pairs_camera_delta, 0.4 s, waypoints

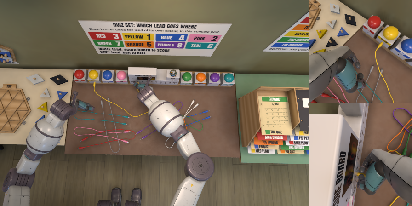R -110 -119 1236, -66 -39 64, 61 22 76, 0, tips 23 44 133, 28 69 137, 9 55 79. L -396 24 1175, 62 19 76, 71 28 -65, 9, tips 24 -37 133, 26 -79 136, 8 -54 93. Base. Camera 1236, 1 -22 -98

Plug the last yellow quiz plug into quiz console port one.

R: position x=+1 y=+1 z=-1 rotation rx=+0.1 ry=+0.0 rz=+0.0 grip=+3 thumb thumb_x=+0 thumb_y=-5 thumb_z=+0 index index_x=+0 index_y=+5 index_z=+0 middle middle_x=+0 middle_y=+0 middle_z=+0 | L: position x=+0 y=+0 z=+0 rotation rx=+0.1 ry=+0.1 rz=+0.0 thumb thumb_x=+0 thumb_y=-1 thumb_z=+0 index index_x=+0 index_y=+0 index_z=+0 middle middle_x=+0 middle_y=+0 middle_z=+0 | base forward=+0 left=+0 turn_left=+0.0
